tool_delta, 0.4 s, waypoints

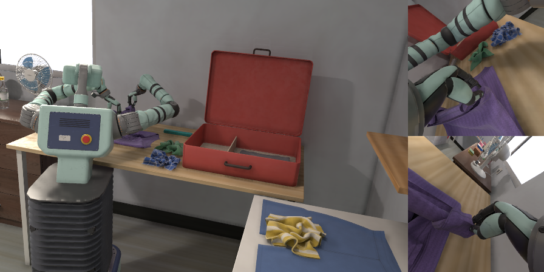R -397 583 2266, 0 100 0, -86 0 52, 0, tips 12 38 102, 19 47 105, 4 46 105. L -458 582 2027, -1 100 0, -100 -1 -5, 1, tips 13 -35 102, 16 -48 105, 3 -48 104. Base. Camera 748, 2 31 95, 100 -8 0

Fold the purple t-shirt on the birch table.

R488462531500500500500t504521489i498482491m500492496 L513462531500500500499t503478489i501517492m501508496 B500500500
